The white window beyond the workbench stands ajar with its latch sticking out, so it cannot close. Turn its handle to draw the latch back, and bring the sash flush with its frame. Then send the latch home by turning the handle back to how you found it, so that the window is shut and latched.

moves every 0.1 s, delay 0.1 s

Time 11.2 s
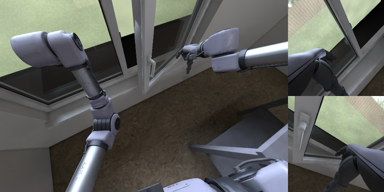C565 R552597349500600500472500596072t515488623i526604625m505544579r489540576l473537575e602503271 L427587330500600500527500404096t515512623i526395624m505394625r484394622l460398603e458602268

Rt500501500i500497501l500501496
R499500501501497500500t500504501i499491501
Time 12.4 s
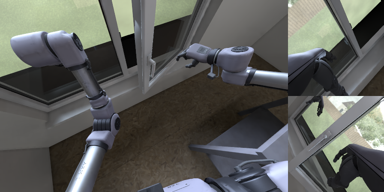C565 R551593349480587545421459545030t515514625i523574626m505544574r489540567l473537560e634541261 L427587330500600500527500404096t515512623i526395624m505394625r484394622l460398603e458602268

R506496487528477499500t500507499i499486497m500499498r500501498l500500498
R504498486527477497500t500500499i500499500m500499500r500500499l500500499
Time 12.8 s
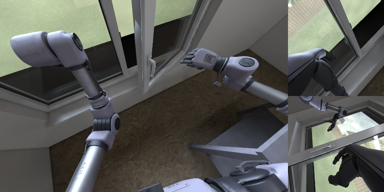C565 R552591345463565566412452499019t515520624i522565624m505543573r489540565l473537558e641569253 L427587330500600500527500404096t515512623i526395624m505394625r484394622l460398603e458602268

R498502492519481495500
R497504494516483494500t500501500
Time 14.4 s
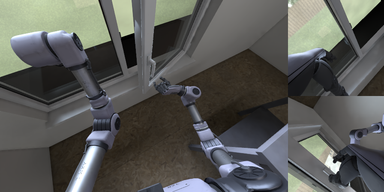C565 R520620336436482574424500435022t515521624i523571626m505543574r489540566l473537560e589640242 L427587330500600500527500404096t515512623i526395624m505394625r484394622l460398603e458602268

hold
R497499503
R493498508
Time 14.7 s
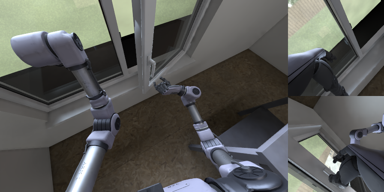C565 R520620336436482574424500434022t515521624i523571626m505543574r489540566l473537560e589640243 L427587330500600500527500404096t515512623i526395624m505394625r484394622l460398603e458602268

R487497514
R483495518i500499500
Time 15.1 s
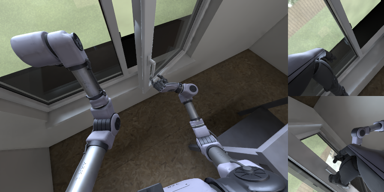C565 R515619341435482574425500434022t515521624i523571626m505543574r489540566l473537560e583641248 L427587330500600500527500404096t515512623i526395624m505394625r484394622l460398603e458602268

R489497513i500494500
R493498508t500504500i500494500
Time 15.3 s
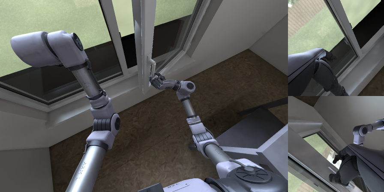C565 R511618346435482574425500434016t515524624i522567626m505543574r489540566l473537560e578641253 L427587330500600500527500404096t515512623i526395624m505394625r484394622l460398603e458602268

R496499505t500504500i500494500
R498499503t500504500i500494500
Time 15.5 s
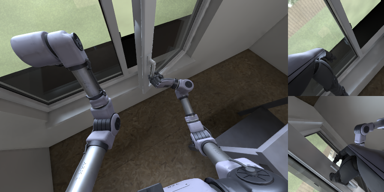C565 R510618347435482574425500434012t515526624i522564626m505543574r489540566l473537560e577640254 L427587330500600500527500404096t515512623i526395624m505394625r484394622l460398603e458602268

R499500502t500504500i500494500
Rt500504500i500494500
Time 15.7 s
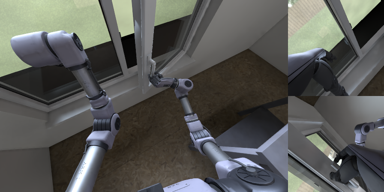C565 R510617348435482574425500434009t515528624i522561626m505543574r489540566l473537560e576640254 L427587330500600500527500404096t515512623i526395624m505394625r484394622l460398603e458602268

Rt500504500i500494500
R500500500t499504500i499494500
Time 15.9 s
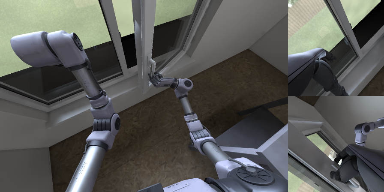C565 R509618348435482574425500434005t515530624i521558626m505543574r489540566l473537560e576640254 L427587330500600500527500404096t515512623i526395624m505394625r484394622l460398603e458602268

Rt499505500i499494499
Rt500505500i500498499
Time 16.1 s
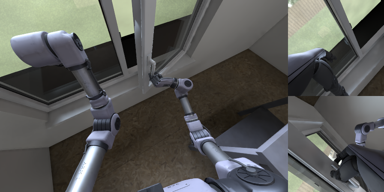C565 R509618348435482574425500434002t515533624i521556627m505543574r489540566l473537560e576640254 L427587330500600500527500404096t515512623i526395624m505394625r484394622l460398603e458602268

Rt500505500
R501499502501500498500t500505500
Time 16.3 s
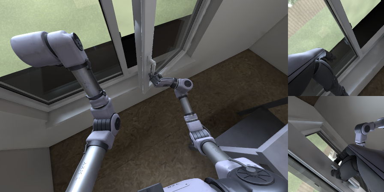C565 R509618348436482574424500434000t515536624i521554626m505543574r489540566l473537560e576640254 L427587330500600500527500404096t515512623i526395624m505394625r484394622l460398603e458602268

R502499505503500497500t500505500
R504499508507500494500t501506498i499491497
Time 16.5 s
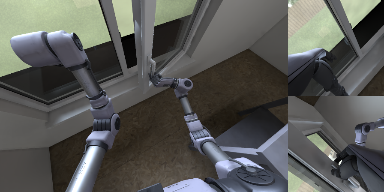C565 R509617348435483574424501434000t515538625i521555626m505543574r489540566l473537560e576640255 L427587330500600500527500404096t515512623i526395624m505394625r484394622l460398603e458602268

R507498512511500490500t502518492i498478490m500500497r500500497l500500498
R510497515514500487500t504528485i497466481m500500497
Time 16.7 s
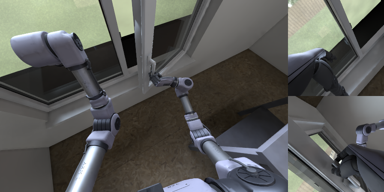C565 R510617350434481573425509435000t515543624i521556626m505543574r489540566l473537559e578639258 L427587330500600500527500404096t515512623i526395624m505394625r484394622l460398603e458602268

R511495517515500487500t504528484i497466479m500500497r500500497l500500497 L501500501
R511493517515500486500m500500497r500500497
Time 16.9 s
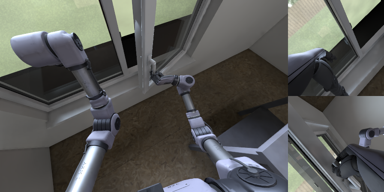C565 R511617352433481572426519436000t515545622i521553625m505543571r489540564l473538558e579638260 L427587330500600500527500404096t515512623i526395624m505394625r484394622l460398603e458602268

R510492516515500486500i497469481m500500497l500500498
R511490516516500486500t506525486m500500497r500500497l500500498
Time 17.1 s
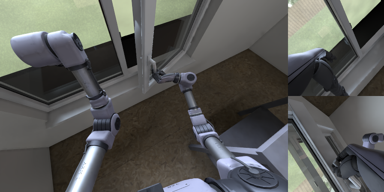C565 R514616356431479569429536439000t514546622i521551624m505544569r489540562l473538556e582634264 L427587330500600500527500404096t515512623i526395624m505394625r484394622l460398603e458602268

R511489515516500486500m500500497r500500497l500500498
R510488514516500485500m500500497l500500498
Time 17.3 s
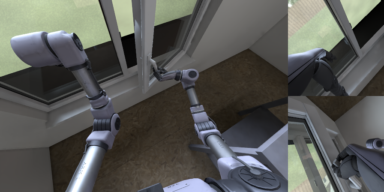C565 R515614358429478567432545443000t513546621i521551625m505544567r489540561l473538556e582633266 L427587330500600500527500404096t515512623i526395624m505394625r484394622l460398603e458602268

R510486513516500485500m500500497r500501497l500501498
R510485512516500486500m500500498l500501498
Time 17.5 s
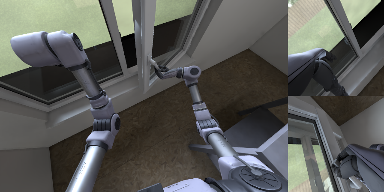C565 R518612360427478564438561450000t513547621i521551625m505545564r489540559l473538554e585630270 L427587330500600500527500404096t515512623i526395624m505394625r484394622l460398603e458602268

R509485510516500486500l500501498
R508484509516500486500t507523487r500501499
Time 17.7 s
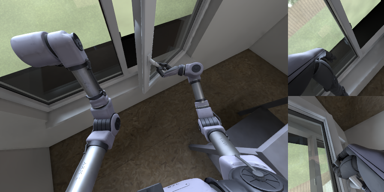C565 R519610362425478563443569456000t513547621i521551625m505545563r488541557l473538553e586628271 L427587330500600500527500404096t515512623i526395624m505394625r484394622l460398603e458602268

R508483509516500486500l500501499
R507481508515500486500r500501499
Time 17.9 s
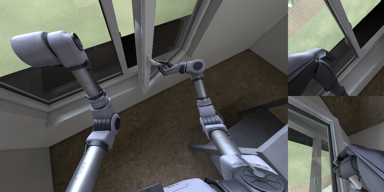C565 R520608364423479560450579464000t513547621i521552625m505545563r488542557l473539552e588626273 L427587330500600500527500404096t515512623i526395624m505394625r484394622l460398603e458602268

R505481506515500486500r500501499l500501499
R503481506515501486500t507523488l500501499
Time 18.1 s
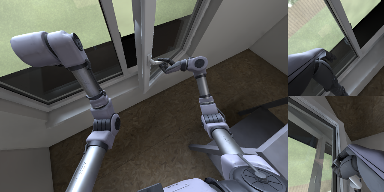C565 R522603366420480557460589476000t513547621i521551625m505545563r488542556l472539551e590623276 L427587330500600500527500404096t515512623i526395624m505394625r484394622l460398603e458602268

R500481507515501486500i498469481
R494481509515502486500
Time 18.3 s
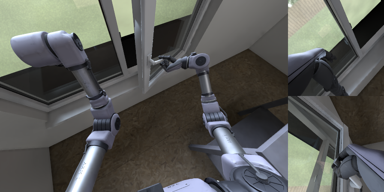C565 R523601366419481556467593484000t513547621i521551625m505545562r488543556l472540551e590622276 L427587330500600500527500404096t515512623i526395624m505394625r484394622l460398603e458602268

R488480514515504485500
R480482519513505487500t508524487m500500501
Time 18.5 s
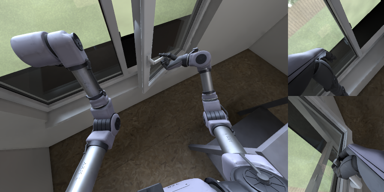C565 R522598368418484555476597494000t513546621i521551624m505545562r488543555l472540551e590621278 L428587330500600500527500404096t515512623i526395624m505394625r484394622l460398603e458602268

R475485523510506491500
R472490525506507494500
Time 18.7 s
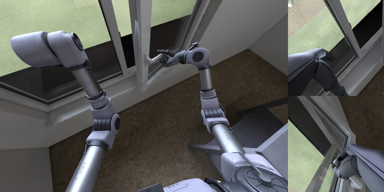C565 R518594372419486556488599506000t513546621i521551624m505545561r488543555l472540551e582619283 L427587330500600500527500404096t515512623i526395624m505394625r484394622l460398603e458602268

R472494526502507497500
R473497526500507499500
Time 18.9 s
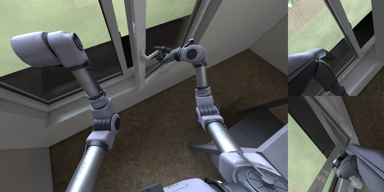C565 R514592376420487559491599510000t513546621i521551624m505546562r488543555l472540551e578619285 L427587330500600500527500404096t515512623i526395624m505394625r484394622l460398603e458602268

R473498527500508500500
R474498527500508500500
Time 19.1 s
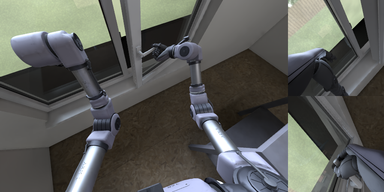C565 R509592381423487563492599511000t513546621i521551624m505546562r488543555l472540551e571618287 L427587330500600500527500404096t515512623i526395624m505394625r484394622l460398603e458602268

R475498528500507500500
R476498528500507500500
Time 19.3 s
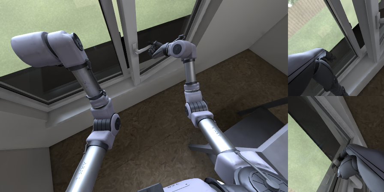C565 R503592388427487568493599511000t513546621i521551624m505546562r488543555l472540551e562615291 L427587330500600500527500404096t515512623i526395624m505394625r484394622l460398603e458602268

R477498528500507500500
R479498527499507500500
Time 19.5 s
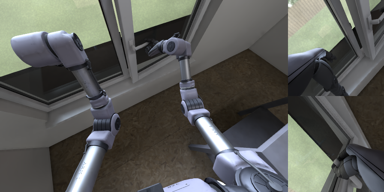C565 R499592393430487570493599512000t513546621i521551624m505546562r488543555l472540551e559614292 L427587330500600500527500404096t515512623i526395624m505394625r484394622l460398603e458602268

R481498525499506500500i498470481
R485499521500505500500
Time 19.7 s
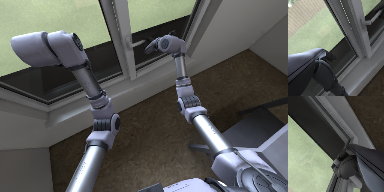C565 R495592398433487573493599512000t513546621i521551624m505546562r488543555l472540551e554610294 L427587330500600500527500404096t515512623i526395624m505394625r484394622l460398603e458602268

R489499516500505499500t509524487
R493499510
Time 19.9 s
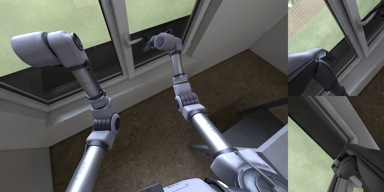C565 R492592403436487575493599512000t513546621i521551624m505546562r488543555l472540551e550607296 L427587330500600500527500404096t515512623i526395624m505394625r484394622l460398603e458602268

R495499506499502500500
R497499503
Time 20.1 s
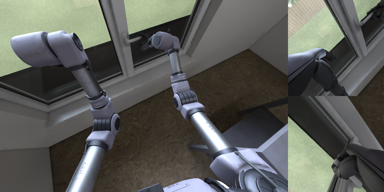C565 R491592405437487577495599512000t514546621i521551624m505546562r488543555l472540551e548604297 L427587330500600500527500404096t515512623i526395624m505394625r484394622l460398603e458602268

hold
hold
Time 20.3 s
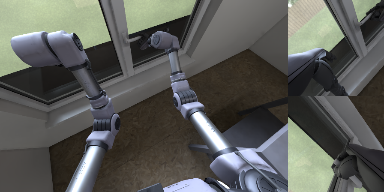C565 R490592406438487577494599512000t513546621i521551624m505546562r488543555l472540551e548604297 L427587330500600500527500404096t515512623i526395624m505394625r484394622l460398603e458602268

R499499501
R498499502
hold
R498502502498500504500
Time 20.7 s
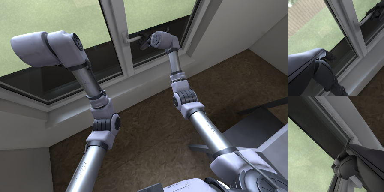C565 R490592406438487577494599512000t513546621i521550624m505546562r488543555l472540551e548604297 L427587330500600500527500404096t515512623i526395624m505394625r484394622l460398603e458602268

R498507502496500508500
R498513501493500512500
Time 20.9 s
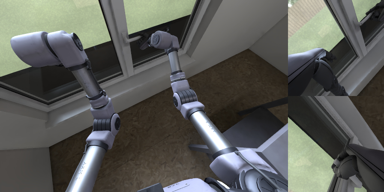C565 R490592407438486577492599511000t513546621i521550624m505546562r488543555l472540551e548603298 L427587330500600500527500404096t515512623i526395624m505394625r484394622l460398603e458602268

R497519500491501515500t510526486
R496523499490501517500t510528485i498473482
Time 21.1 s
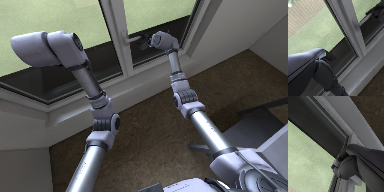C565 R490593407439484578484598507000t513544622i521548624m505545561r488543555l472540551e548604297 L427587330500600500527500404096t515512623i526395624m505394625r484394622l460398603e458602268

R494523498489500518500
R493522498490500518500
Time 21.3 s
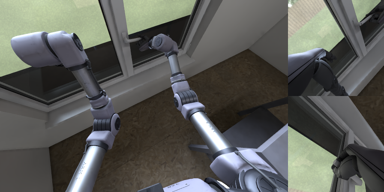C565 R489597407442482580470595499000t513544622i521548623m505545561r488543555l472540551e549605297 L427587330500600500527500404096t515512623i526395624m505394625r484394622l460398603e458602268

R491522497490500518500t511528485
R490521496490500517500
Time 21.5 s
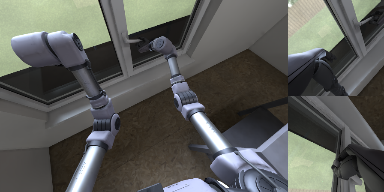C565 R489600406444481580460592494000t513544622i521548623m505546561r488543555l472540551e549606296 L428587330500600500527500404096t515512623i526395624m505394625r484394622l460398603e458602268

R489519496490500517500
R488519496490500518500
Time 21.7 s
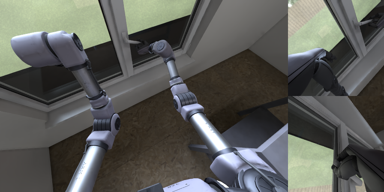C565 R487604406446480582448584487000t513544622i521548623m505546561r488543555l472540551e548608295 L428587330500600500527500404096t515512623i526395624m505394625r484394622l460398603e458602268

R486518495490500518500
R486516495490500518500
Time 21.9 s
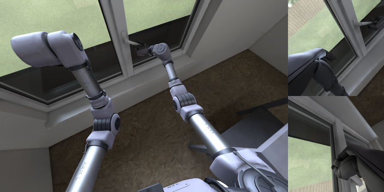C565 R486606405448479583440578482000t513544622i521548623m505546561r488543555l472540551e548608295 L428587330500600500527500404096t515512623i526395624m505394625r484394622l460398603e458602268

R485515494490500518500
R483514494490501518500t511529484i498474483
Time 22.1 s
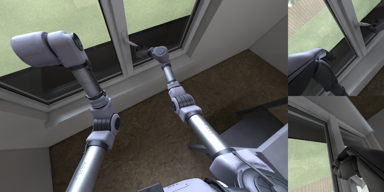C565 R484609404451479584431568477000t513544622i521548623m505546561r488543555l472540551e546609294 L428587330500600500527500404096t515512623i526395624m505394625r484394622l460398603e458602268

R483513493490501518500
R482512493490500518500
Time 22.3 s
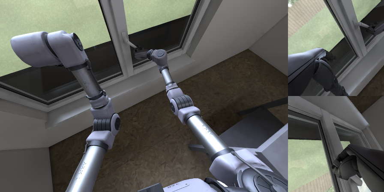C565 R482611403453478586423558473000t513544622i521548623m505546561r488543555l472540551e544611292 L428587330500600500527500404096t515512623i526395624m505394625r484394622l460398603e458602268

R481510493490500518500
R481508493491501518500
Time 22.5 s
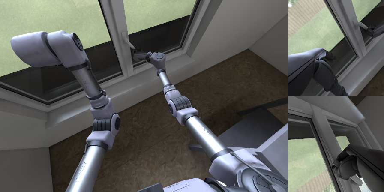C565 R479614401457479588415543468000t513544622i521548624m505546561r488543555l472540551e541612291 L428587330500600500527500404096t515512623i526395624m505394625r484394622l460398603e458602268

R481507493490501518500
R480505493490500518500
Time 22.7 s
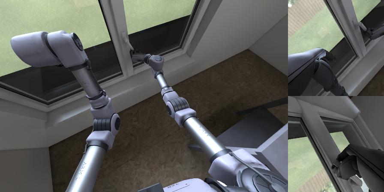C565 R477615400459479589412533467000t513544622i521548624m505546561r488543555l472540551e540612290 L428587330500600500527500404096t515512623i526395624m505394625r484394622l460398603e458602268

R481504493491500517500
R481502494492501516500t512529484
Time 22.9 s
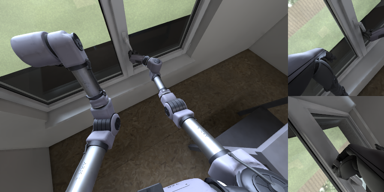C565 R474616399461481590408519465000t513544622i521548624m505546561r488543555l472540551e537613289 L428587330500600500527500404096t515512623i526395624m505394625r484394622l460398603e458602268

R483501494492501514500
R485500496494500511500
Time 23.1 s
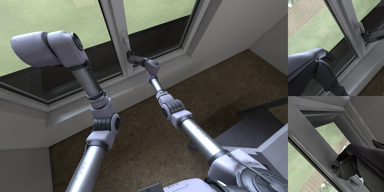C565 R471617397464482592407504464000t513544622i521548624m505546561r488543555l472540551e533614287 L428587330500600500527500404096t515512623i526395624m505394625r484394622l460398603e458602268

R489500498495500508500
R491500499497501506500
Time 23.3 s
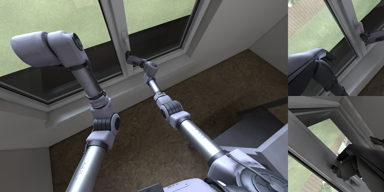C565 R469617396465483592407498464000t513544622i521548624m505546560r488543555l472540551e532614286 L428587330500600500527500404096t515512623i526395624m505394625r484394622l460398603e458602268

R491499499498501504500
Rt506528485i498473482
